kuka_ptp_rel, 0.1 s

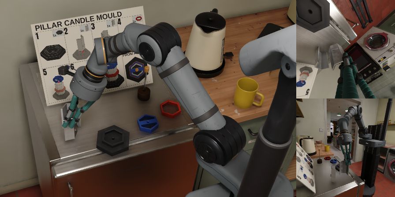R joints -21 -4 45 89 23 47 79, 592 358 124, 1 42 -91, -100 3 0, 10. Torso joints 819. Camera -417 566 1242, 64 -31 -70, -38 -92 6

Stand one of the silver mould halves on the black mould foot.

PTP_REL {A1 1.63, A2 -0.02, A3 -2.35, A4 3.93, A5 1.04, A6 -0.38, A7 -3.70}
GRIP(0.0)
